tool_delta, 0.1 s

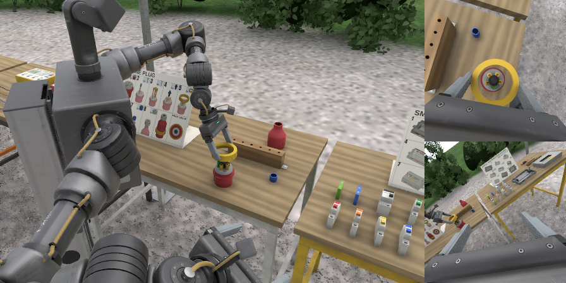R 79 489 406, 63 41 66, 62 25 -75, 110. L 40 676 1028, 38 90 -20, -48 0 -88, 92. Base. Camera 1684, 0 53 85, 100 0 0

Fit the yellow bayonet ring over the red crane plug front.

R500500501 L488500525499499500496 B500500500
